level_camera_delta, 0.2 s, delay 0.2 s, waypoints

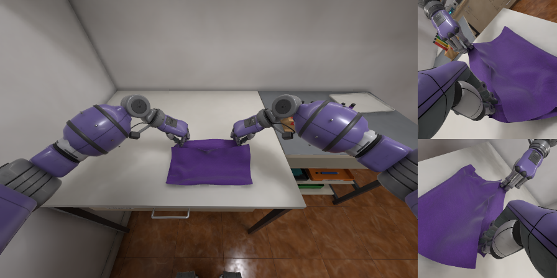R 129 442 370, 1 98 20, -100 1 1, 0, tips 13 42 124, 22 52 126, 1 52 125, -13 47 122. L -116 443 372, 0 98 20, -100 0 1, 0, tips 16 -40 124, 25 -50 126, 6 -50 125, -10 -41 57. Base. Head 0 49. Camera 1327, 0 75 66, 100 0 0

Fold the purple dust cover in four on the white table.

R501490501499500500500t509544471i496471484m504485492r500500500 L500490501499500500500t506456471i490524486m498522484r500499499 B500500500 E504500
